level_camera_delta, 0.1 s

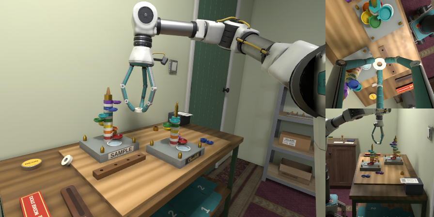R -75 109 566, -1 100 0, -15 0 -99, 29, tips 0 -21 198, 18 11 198, -18 11 199. Base. Camera 310, 1 18 98, 100 -7 0

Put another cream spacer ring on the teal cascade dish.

R559467528500496499485t500508498i489493496m511492496 B500500500
